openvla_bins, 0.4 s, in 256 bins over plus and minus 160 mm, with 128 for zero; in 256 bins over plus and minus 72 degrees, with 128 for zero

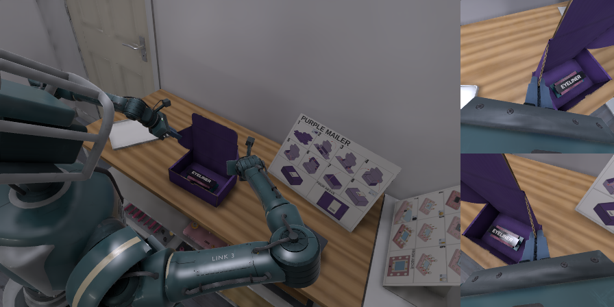R 34 50 907, -11 5 99, 99 -4 11, 3. L -213 -72 1001, 56 38 73, 33 71 -62, 3. Base. Camera 821, 10 -73 -68

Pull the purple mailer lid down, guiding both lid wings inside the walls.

108 133 128 133 155 152 11 134 145 118 136 108 98 11 128 128 128
